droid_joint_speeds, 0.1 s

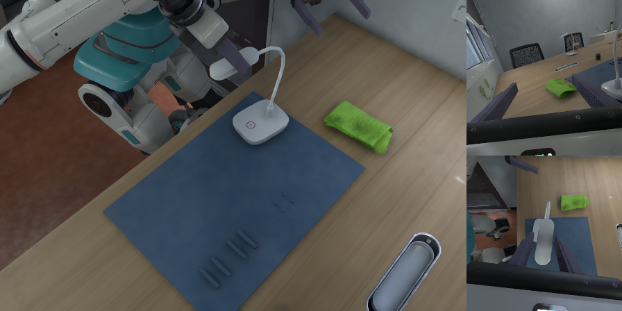R joints 134 74 -103 126 -60 76 -7, 371 -199 274, 25 44 -86, 88 -48 0, 48. L joints -3 7 14 125 70 -60 128, 507 156 158, 75 -65 -7, -66 -75 -8, 128. Torso joints 261. Base. Camera 625 -724 802, -24 50 -83, 90 43 0

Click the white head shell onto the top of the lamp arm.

[0.05, -0.04, 0.07, -0.09, 0.09, 0.10, 0.00, 0.63, 0.00, 0.00, 0.00, 0.00, 0.00, 0.00, -0.01, 0.00, 0.001, 0.000, 0.000, 0.00]
